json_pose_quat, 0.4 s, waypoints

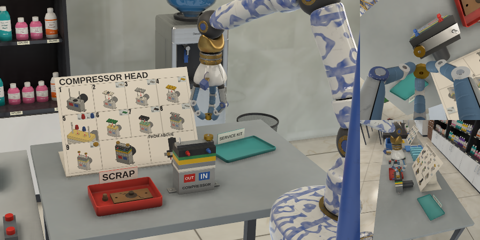R 514 93 217, 1 -1 -100, 97 25 1, 20, tips 0 -17 146, 17 10 146, -16 9 146. Base. Camera -753 1001 797, 79 -50 -36, -54 -84 1
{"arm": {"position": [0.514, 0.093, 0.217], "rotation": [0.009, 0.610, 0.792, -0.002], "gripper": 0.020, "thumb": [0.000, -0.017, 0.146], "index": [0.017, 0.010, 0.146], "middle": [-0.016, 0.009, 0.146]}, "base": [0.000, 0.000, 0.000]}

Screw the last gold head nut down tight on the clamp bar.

{"arm": {"position": [0.525, 0.176, 0.206], "rotation": [0.005, 0.476, 0.880, -0.001], "gripper": 0.006, "thumb": [0.000, -0.008, 0.142], "index": [0.005, 0.003, 0.139], "middle": [-0.003, 0.002, 0.139]}}
